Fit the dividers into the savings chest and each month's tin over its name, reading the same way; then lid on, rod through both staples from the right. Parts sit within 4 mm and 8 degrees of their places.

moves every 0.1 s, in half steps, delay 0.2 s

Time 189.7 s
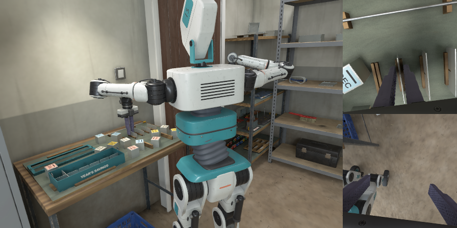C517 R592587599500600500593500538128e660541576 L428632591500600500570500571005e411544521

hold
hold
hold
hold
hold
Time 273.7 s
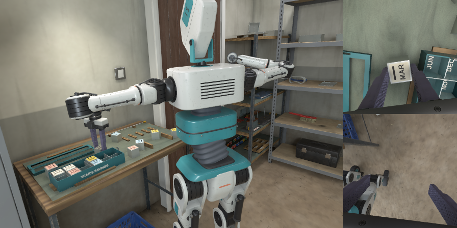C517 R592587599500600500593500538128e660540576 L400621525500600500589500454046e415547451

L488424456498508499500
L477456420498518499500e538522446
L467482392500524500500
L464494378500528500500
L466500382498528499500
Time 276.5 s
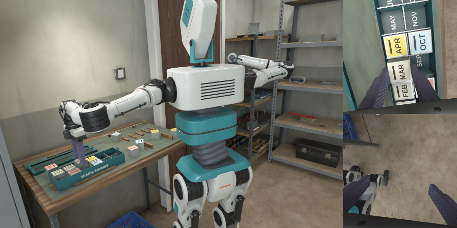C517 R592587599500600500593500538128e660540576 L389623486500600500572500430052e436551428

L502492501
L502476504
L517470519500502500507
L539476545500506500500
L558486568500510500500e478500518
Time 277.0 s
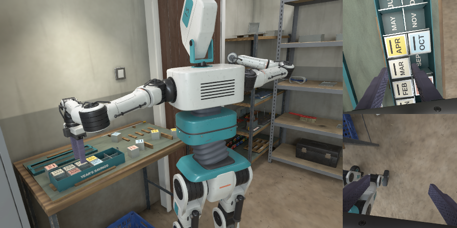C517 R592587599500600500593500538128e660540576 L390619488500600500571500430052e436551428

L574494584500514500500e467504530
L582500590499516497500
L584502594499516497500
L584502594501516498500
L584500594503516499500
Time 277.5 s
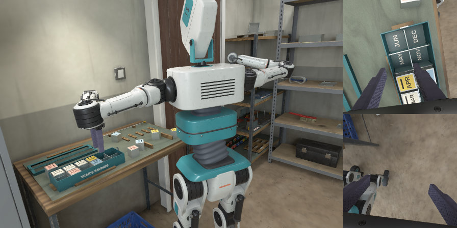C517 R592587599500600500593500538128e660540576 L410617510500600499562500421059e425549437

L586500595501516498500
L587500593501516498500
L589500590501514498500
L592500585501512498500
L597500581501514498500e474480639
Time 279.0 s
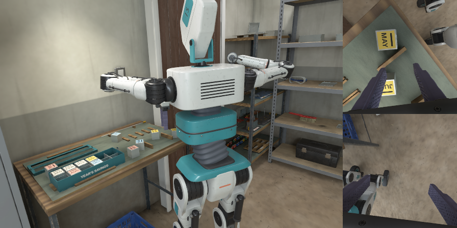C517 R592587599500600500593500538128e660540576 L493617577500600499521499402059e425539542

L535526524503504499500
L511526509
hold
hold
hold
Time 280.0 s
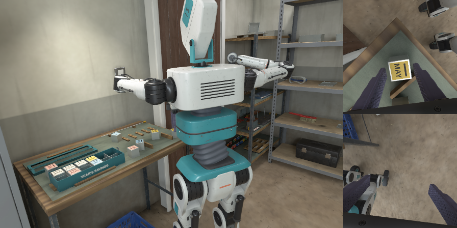C517 R592587599500600500593500538128e660540576 L500625581500600500519500402059e433544550

hold
hold
L500500500500500500478
hold
hold
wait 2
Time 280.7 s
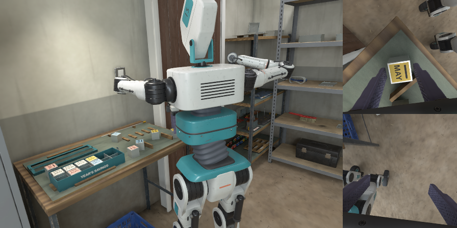C517 R592587599500600500593500538128e660540576 L500627581500600500519500402052e433545550

hold
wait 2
L500482500
L500462500
L498434499
L497416498e495452493
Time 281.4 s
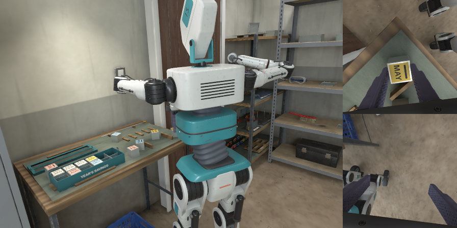C517 R592587599500600500593500538128e660540576 L500621581500600500519500402046e433543550

L490428494500496500500e491456488
L482452487500488500500e483472481
L465472477498468499500e471486470
L449486469498448499500e460490457
L437494462500434500500e450492442
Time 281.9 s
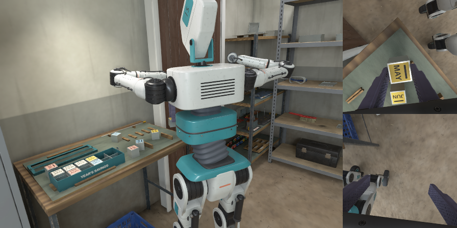C517 R592587599500600500593500538128e660540575 L495607578500600500530500405046e428534544

L429498455499426502500e446494430
L427500454497422501500
L431500456497422501500
L432500457499422502500
L433500460499422502500
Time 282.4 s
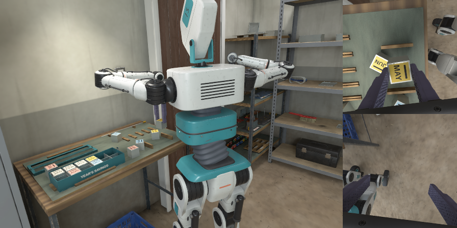C517 R592587599500600500593500538128e660540576 L477606567501600500585500447046e414533525

L433500460500422500500
L432500457500422500500e476506413
L432500457497422501500e481506413
L431500456497422501500e485510406
L428500452500422500500
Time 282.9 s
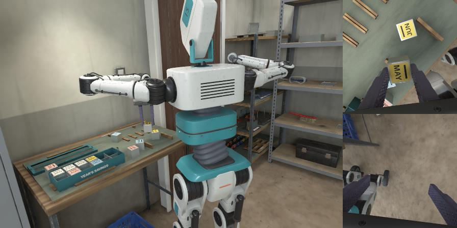C517 R592587599500600500593500538128e660540576 L456606554501600500596499526046e406536501

L427500447499422502500
L425500439499422502500
L422500435499422502500
L427500433499422502500
L434500435497422501500
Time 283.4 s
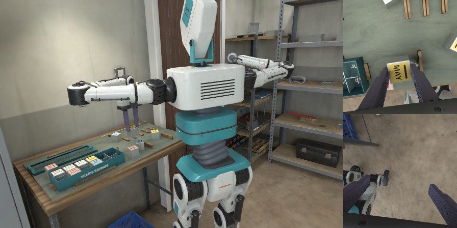C517 R592587599500600500593500538128e660540576 L437606539500600501558499581046e407543470

L441498439498422499500
L446500442500422500500e538524430
L447500440499422502500e539528435
L447500440499422502500e541526440
L448500438499424502500e541520448
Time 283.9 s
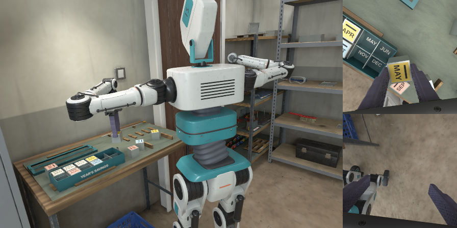C517 R592587599500600500593500538128e660540576 L420606520500600500479500598046e418550447

L446500437497426501500e539516451
L455504446498438499500e533510462
L465508460500454500500e526508475
L479516476499476502500e517504482
L490522490499492502500e508504493
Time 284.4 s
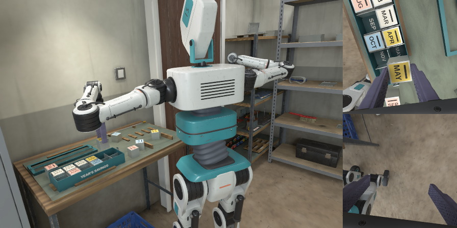C517 R592587599500600500593500538128e660540576 L408607507501600500431500572046e428554435

L496516495
L498506499
hold
hold
hold
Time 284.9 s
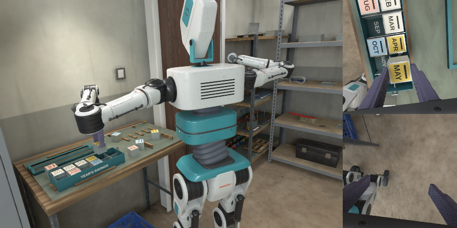C517 R592587599500600500593500538128e660540576 L407611505500600500428500570046e429555434

hold
L502522501
L502544501
L501542498
L501528498
L500526500
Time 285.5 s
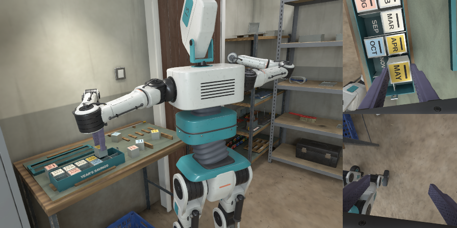C517 R592587599500600500593500538128e660540576 L407618505500600500429500570046e429554434

L500528500
L500518500
hold
hold
hold
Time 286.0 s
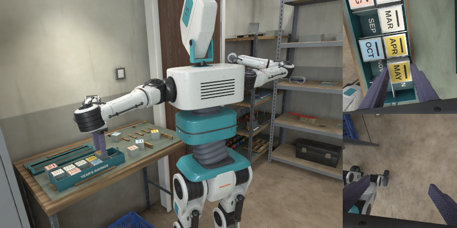C517 R592587599500600500593500538128e660540576 L407623505500600500428500570046e430553434

L500500500500500500510
L500500500500500500506
hold
hold
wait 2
L500496500
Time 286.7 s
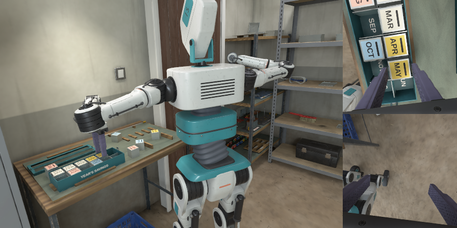C517 R592587599500600500593500538128e660540576 L407623505500600500428500570052e430553434

L502484504
L507472508500504500507e495504504
L523474529500518500500e482506520
L542482552500536500500
L560490573500556500500
L575498587500572500500
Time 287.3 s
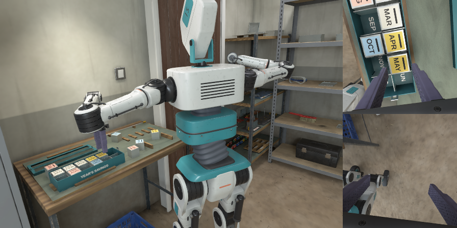C517 R592587599500600500593500538128e660540576 L412617512500600500439500579059e426553438

L577500590500578500500
L574500588501578498500
L572500585501578498500
L570500584501578498500
L570500584501578498500
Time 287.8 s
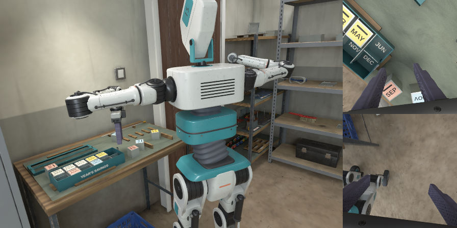C517 R592587599500600500593500538128e660540576 L430617533500600500499500600059e409545465

L570500584501576498500
L572500585501576498500e497470630
L573500586501578498500
L573498590503578499500
L577500590501576498500
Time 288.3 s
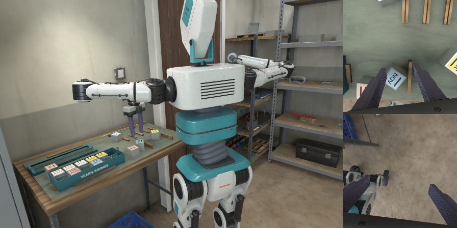C517 R592587599500600500592500538128e660541576 L450617556500600499568501574059e406537501

L569506581501566498500
L556510567503552499500
L534520542503530499500
L515528518e512506523
L504520505
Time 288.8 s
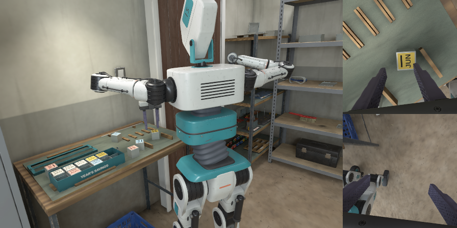C517 R592587599500600500593500538128e660540576 L468619578500600499598500522059e415537528

hold
hold
hold
L500510500
L500520500
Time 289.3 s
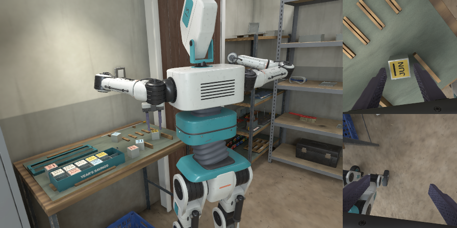C517 R592587599500600500593500538128e660541576 L469622579500600500598500521059e415537529

L498524499
L498522499
L500512500
hold
L500500500
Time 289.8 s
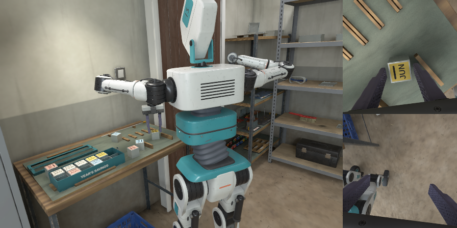C517 R592587599500600500593500538128e660541576 L469627579500600500598500521059e415540529

L500500500500500500478
hold
hold
hold
hold
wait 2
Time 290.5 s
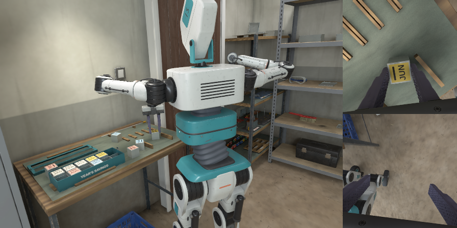C517 R592587599500600500593500538128e660541576 L469627579500600500598500521046e415540529

hold
L500484500
L498462499
L498430499
L494410494500502500500
L476422470499512502500
L454448444499522502500e470476428
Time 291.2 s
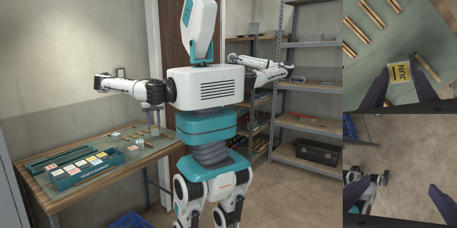C517 R592587599500600500593500538128e660541576 L468613578500600501598500520046e414534526

L434476421498532499500
L424494408498540499500
L420500402500544500500
L419500403499546502500
L418500402497548501500
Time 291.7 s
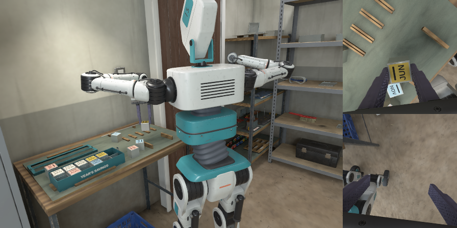C517 R592587599500600500593500538128e660540576 L451606557501600501599499488046e405536496

L418500402497548501500
L419502401499546502500
L419502401499546502500
L422500407499542502500e555544387
L428500415498536503500e554542413
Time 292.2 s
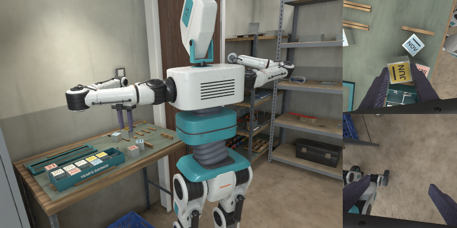C517 R592587599500600500593500538128e660540576 L429606530501600501585499447046e412547456

L444502436498524503500
L465502460497514501500
L481500480
L493500496499502502500
hold
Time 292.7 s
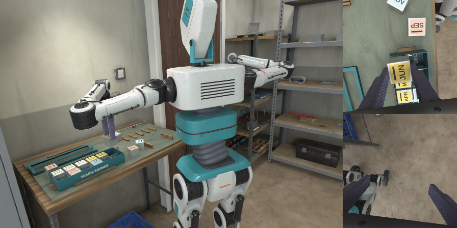C517 R592587599500600500593500538128e660540576 L417606515501600500572499431046e422553441

L500500500
L500502500
L500520500
L500540500
L498546499
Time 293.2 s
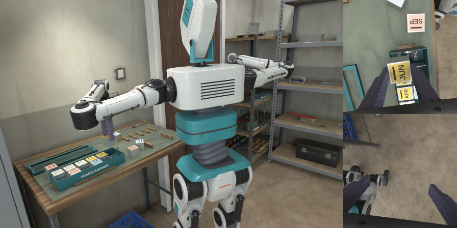C517 R592587599500600500593500538128e660540576 L416607515500600500572500430046e423553441

L500540500
L501532498
L499526497
L501526498e503508499
L500528500
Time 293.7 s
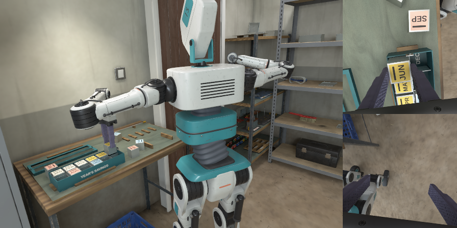C517 R592587599500600500593500538128e660540576 L416618515500600500572500430046e423552440

L500518500
hold
hold
hold
L500500500500500500510
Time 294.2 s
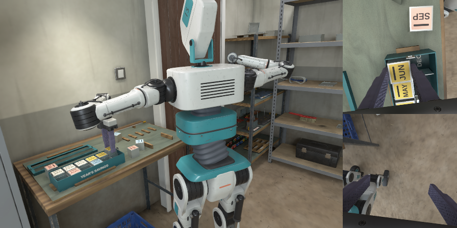C517 R592587599500600500593500538128e660540576 L416623514500600500572500430046e424553440

L500500500500500500506
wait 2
L500496500
L497482498
L487470495500500500507
L457474478
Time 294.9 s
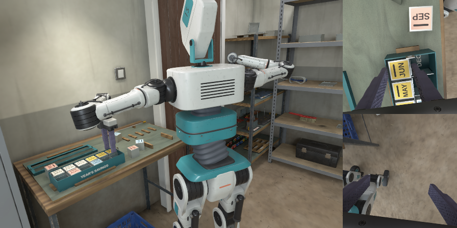C517 R592587599500600500593500538128e660540576 L416622514500600500572500430052e424553440

L425484462e517506482
L401494448e518508480
L389498441e509504492
L383500438e505504496
L381500439e493498508
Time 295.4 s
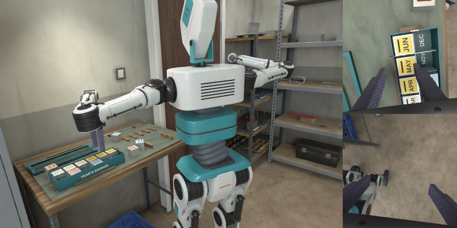C517 R592587599500600500593500538128e660541576 L398617505501600500572500430059e427554436

L382502437e484492516
L382502437e478490522
L389504444e475490527
L405508453e472490533
L439520470
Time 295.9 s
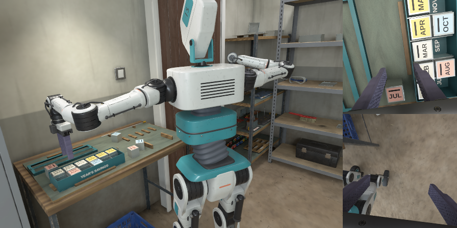C517 R592587599500600500593500538128e660540576 L364617486501600501572499430059e423553441

L471530486
L490522494
hold
hold
hold
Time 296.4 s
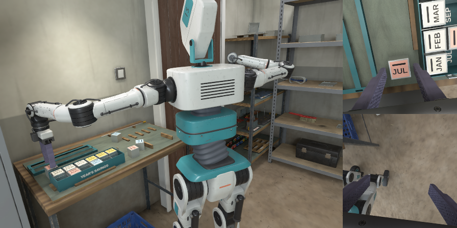C517 R592587599500600500593500538128e660540576 L355622482501600500572500430059e420552444

L499510502
L500520500
L500524500
L500522500
L500512500
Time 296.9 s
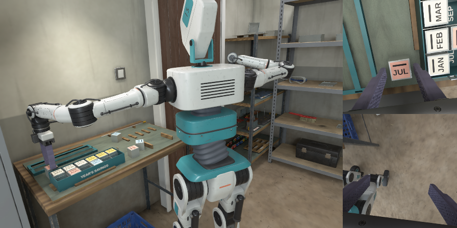C517 R592587599500600500593500538128e660540576 L355625482500600500572500430059e420552444

hold
hold
L500500500500500500478
hold
hold
hold
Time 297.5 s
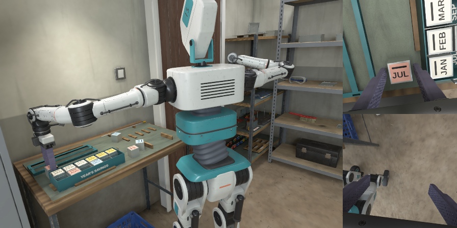C517 R592587599500600500593500538128e660540576 L355627482500600500572500430048e420552444

hold
hold
L500484500
L500462500
L501434498
L501416498
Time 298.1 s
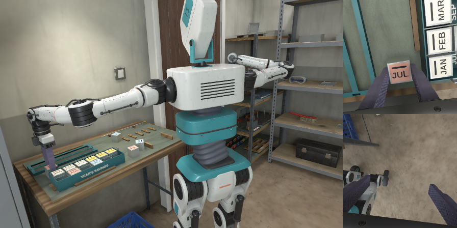C517 R592587599500600500593500538128e660540576 L355625482500600500572500430046e420551444

L507430495500496500500e501504498
L513456489500490500500
L518474480500472500500
L523484476499454497500
L530492471501438498500
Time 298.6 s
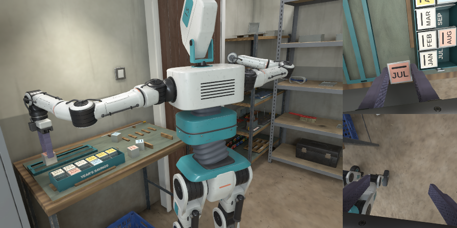C517 R592587599500600500593500538128e660540576 L357608480499600500576501435046e422552442

L536498465500426500500
L538500462500422500500e535500463
L538500462501422498500e539482460
L540500463501422498500
L540498463499422497500e540484465
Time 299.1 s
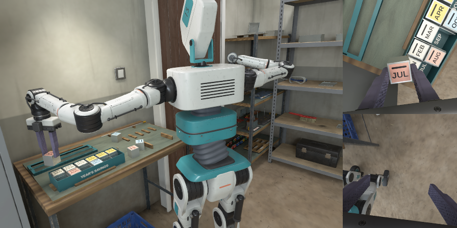C517 R592587599500600500593500538128e660540576 L366607471499600500600501494046e431552432

L538498462499422497500e541486468
L538500462500426500500e542496471
L530504471500442500500e533498478
L521510480501458498500e521504487
L511518488501478498500
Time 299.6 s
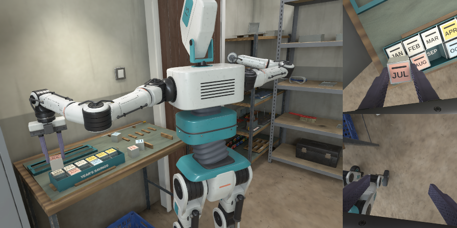C517 R592587599500600500593500538128e660540576 L377607460500600500577500564046e442550424

L507524492
L505516496
hold
hold
L500500500
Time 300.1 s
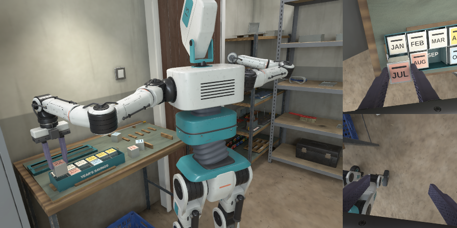C517 R592587599500600500593500538128e660540576 L379611458500600501570499571046e445551422

L500504500
L501524498
L501542498
L500538500
L499528502
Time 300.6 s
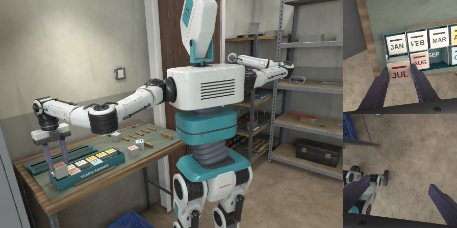C517 R592587599500600500593500538128e660540576 L380616458501600500570499571046e445552422

L499526502
L499528502
L500518500
hold
hold
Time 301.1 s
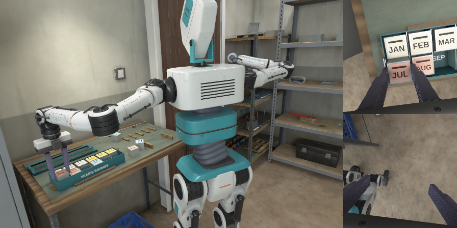C517 R592587599500600500593500538128e660540576 L379623458500600501570499571046e445553422

hold
L500500500498500499510
L500500500498500499506
hold
hold
L500496500
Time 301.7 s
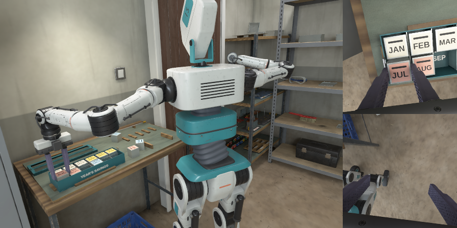C517 R592587599500600500593500538128e660540576 L379623458501600500570500571055e445553422

L502482501
L505466507500500500507e500500500
L521466532502504501500
L540474559502510501500
L558488584500514500500
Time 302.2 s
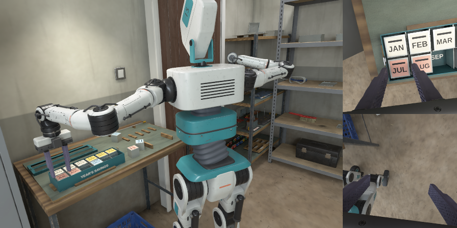C517 R592587599500600500593500538128e660540576 L381617461500600500571500570052e445553422

L570498604500518500500e486502508
L575502612500522500500e471502518
L575502612501524498500e461502524
L576504610501524498500e447496537
L576502613501524498500e438492545
